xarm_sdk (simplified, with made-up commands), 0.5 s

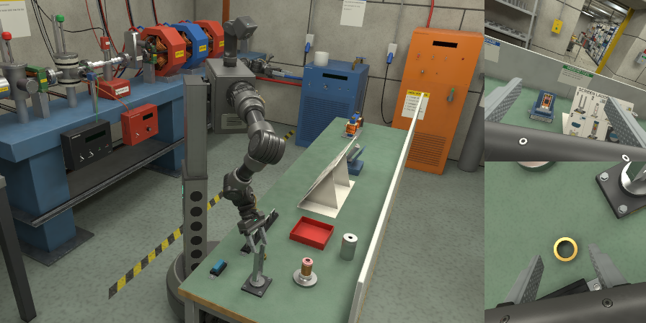R 79 -598 53, 29 -38 -88, -80 -60 0, 61. L 472 416 484, 72 -69 -7, -68 -72 14, 110. Base. Camera -287 -1776 1009, 21 88 -44, 98 -21 5
right.set_servo_cartesian([78.7, -598.2, 52.9, -179.9, -28.1, -52.9])
right.set_gripper_position(469)
left.set_servo_cartesian([472.3, 416.2, 484.1, 117.2, -81.2, 19.4])
left.set_gripper_position(850)
base.move(0.0, 0.0, 0.0)

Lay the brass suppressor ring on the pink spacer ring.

right.set_servo_cartesian([90.3, -610.9, 20.7, -180.0, -28.1, -52.4])
left.set_servo_cartesian([472.7, 415.8, 484.1, 117.3, -81.2, 19.2])
base.move(0.1, 0.0, 0.0)
